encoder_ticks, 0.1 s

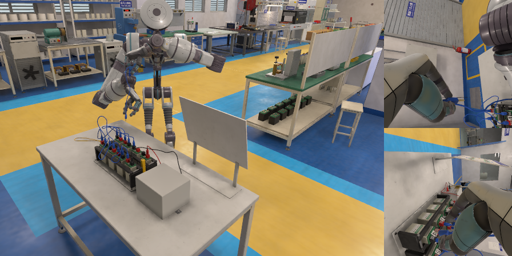R joints 37 33 -20 131 14 -77 -32, 671 -216 236, 59 -46 -66, 61 79 0, 17, tips 21 32 153, 23 84 155, 9 54 93. L joints 107 25 -69 111 77 -54 -34, 658 -190 502, 62 -27 -73, 32 94 -8, 0, tips 22 -44 153, 24 -71 155, 9 -55 79. Torso joints 494. Base. Camera 2305 -80 920, -88 15 -44, 16 99 3
2474,2420,1820,3538,2211,1171,1684,17,21,32,153,23,84,155,9,54,93,3264,2338,1267,3306,2919,1431,1659,0,22,-44,153,24,-71,155,9,-55,79,494,0,0,2048

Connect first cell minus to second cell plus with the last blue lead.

2475,2427,1827,3514,2225,1198,1675,17,22,32,153,23,84,155,9,54,93,3264,2338,1267,3306,2919,1431,1659,0,24,-55,149,26,-59,151,9,-55,79,494,0,0,2048
